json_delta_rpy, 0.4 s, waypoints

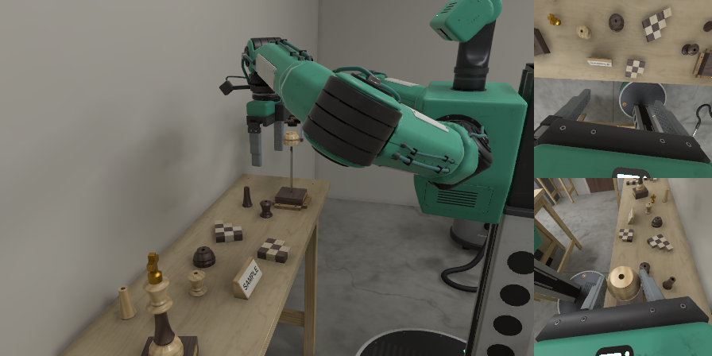R 539 -52 227, -24 75 -62, 95 31 1, 57. L 450 326 294, 0 0 -100, 0 -100 0, 110. Camera 105 1088 553, 39 -85 -36, -91 -41 -2

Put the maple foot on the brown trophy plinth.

{"right": {"position": {"x": -2.5, "y": 4.1, "z": -9.0}, "rotation": {"roll": 0.1, "pitch": 0.0, "yaw": 0.0}, "grip": 0.43}, "left": {"position": {"x": -0.2, "y": -0.1, "z": -0.6}}}
